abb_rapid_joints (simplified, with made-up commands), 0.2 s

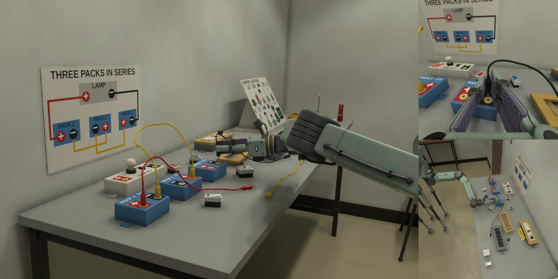R joints 13 104 114 71 151 86 -107, 903 -406 94, 98 17 -14, 17 -99 0, 12. Torso joints 531. Base. Camera 404 722 388, 43 -88 -21, -90 -44 2
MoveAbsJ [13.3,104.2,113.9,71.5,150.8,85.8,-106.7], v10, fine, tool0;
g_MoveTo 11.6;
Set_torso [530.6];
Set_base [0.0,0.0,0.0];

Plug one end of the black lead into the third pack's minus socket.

MoveAbsJ [13.7,103.7,114.0,70.8,151.2,86.1,-107.4], v20, fine, tool0;
g_MoveTo 0.5;
Set_base [0.1,0.0,0.0];
